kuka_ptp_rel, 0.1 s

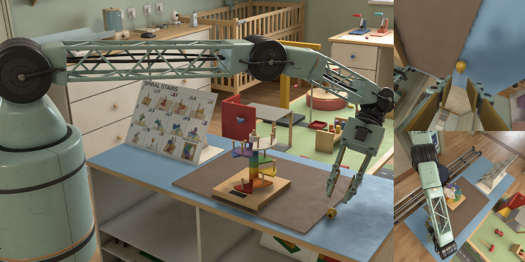R joints 31 90 30 -21 101 -41, 710 -552 84, -71 3 -70, 15 -97 -19, 39. Torso joints 245. Camera -590 -1068 839, 71 60 -37, 63 -78 -4

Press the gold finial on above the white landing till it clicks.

PTP_REL {A1 0.01, A2 -0.29, A3 0.60, A4 0.03, A5 -0.33, A6 0.12}
